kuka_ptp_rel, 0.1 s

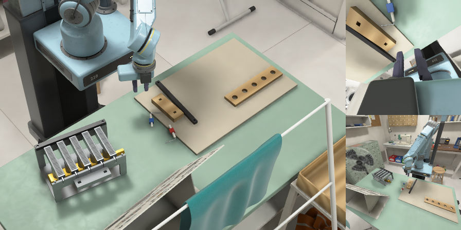R joints -36 27 -52 125 19 50 -20, 448 -36 91, 0 0 -100, -51 -86 0, 22. Torso joints 517. Camera 1408 -803 1369, -48 45 -75, 66 75 3

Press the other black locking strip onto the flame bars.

PTP_REL {A1 -1.88, A2 -0.22, A3 2.20, A4 0.61, A5 -0.29, A6 -1.45, A7 -1.08}
